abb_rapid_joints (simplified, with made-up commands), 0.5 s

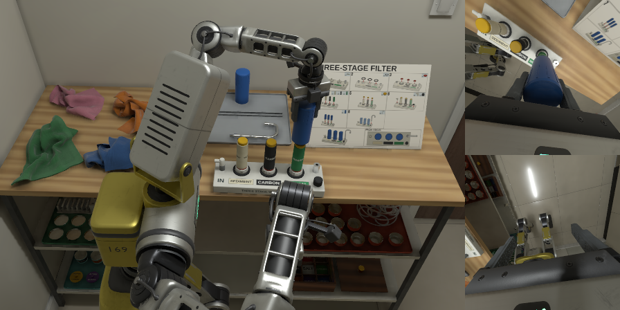R joints 132 44 -94 117 -52 98 -105, 309 -143 1112, 0 0 -100, 0 -100 0, 110. L joints -15 136 22 93 -46 89 126, 403 350 1127, 1 0 -100, 95 32 1, 56. Torso joints 364. Base. Camera 196 -675 1938, 0 72 -69, 100 1 1
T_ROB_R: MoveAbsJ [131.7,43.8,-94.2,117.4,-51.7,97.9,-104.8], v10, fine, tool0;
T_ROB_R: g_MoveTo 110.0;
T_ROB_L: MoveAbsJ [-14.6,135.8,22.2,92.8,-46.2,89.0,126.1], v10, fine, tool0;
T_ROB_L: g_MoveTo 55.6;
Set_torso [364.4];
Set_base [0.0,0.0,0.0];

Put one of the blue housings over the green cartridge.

T_ROB_L: MoveAbsJ [-15.4,134.7,20.9,96.2,-47.7,85.2,127.5], v50, fine, tool0;
T_ROB_L: g_MoveTo 44.4;
Set_base [0.2,0.0,0.0];
